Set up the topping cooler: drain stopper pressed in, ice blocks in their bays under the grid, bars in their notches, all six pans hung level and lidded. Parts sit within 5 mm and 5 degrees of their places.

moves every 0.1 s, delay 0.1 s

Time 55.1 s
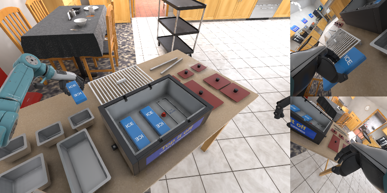C546 R613590312500600501467498594020t515529624i524564625m506564625e624566222 L410614376502600502420503439049t515485624i520421625m504421625e398573293 E516546

L528467495
L535472495
L543479493500501499500
L549485491501501498500t501467491i500522495
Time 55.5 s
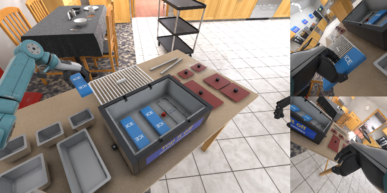C546 R613590312500600501467499594020t515529624i524564625m506564625e624566222 L424602373503600502420503440049t515485624i520421625m504421625e399575293 E516546

L553492491
L553494491
L553495491500501499500
L553495491
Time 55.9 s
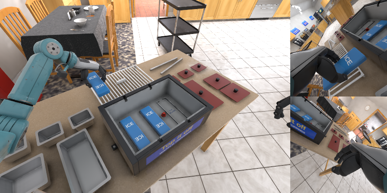C546 R612590312500600501467499594020t515529624i524564625m506564625e624566222 L447599369504600503420505440049t514485624i521421625m504421625e405580293 E516546

L554495491
L554495491501501499500
L553495491
L553495491
